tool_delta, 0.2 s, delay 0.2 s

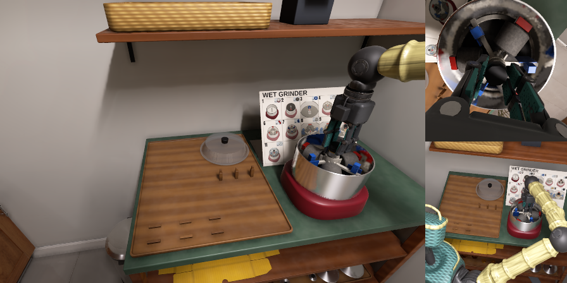R 376 363 520, 0 100 0, 42 0 -91, 37. Base. Head 8 34. Camera 567, 0 56 83, 100 0 0

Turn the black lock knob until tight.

R501500500500500512464 B500500500 E500500
